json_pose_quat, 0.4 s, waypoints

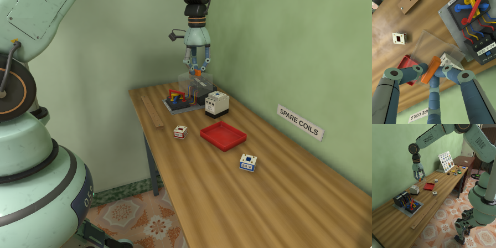R 437 362 205, -3 -2 -100, 83 56 -3, 8, tips 0 -20 146, 7 4 144, -6 4 145. Base. Camera 269 -449 462, 12 85 -51, 98 -17 -5
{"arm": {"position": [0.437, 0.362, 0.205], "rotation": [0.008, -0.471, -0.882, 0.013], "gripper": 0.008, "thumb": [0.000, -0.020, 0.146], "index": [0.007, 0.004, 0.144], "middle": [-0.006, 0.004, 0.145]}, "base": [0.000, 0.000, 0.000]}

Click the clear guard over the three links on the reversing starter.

{"arm": {"position": [0.382, 0.502, 0.189], "rotation": [0.014, -0.609, -0.793, 0.014], "gripper": 0.000, "thumb": [0.000, -0.002, 0.137], "index": [0.004, -0.007, 0.140], "middle": [0.001, -0.011, 0.137]}}
